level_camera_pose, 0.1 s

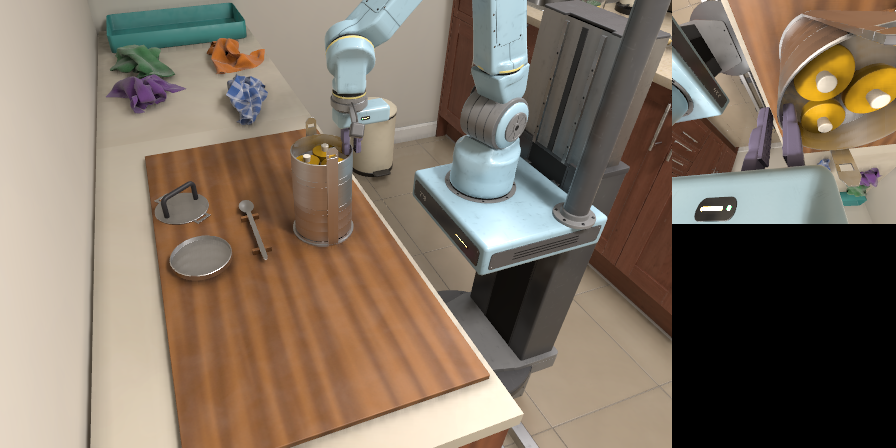R 23 504 877, 0 100 -1, -94 0 -34, 13. Base. Camera 1544, 0 62 78, 100 0 0
R506626469500600499406500466013 B500500500

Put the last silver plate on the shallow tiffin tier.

R505620469
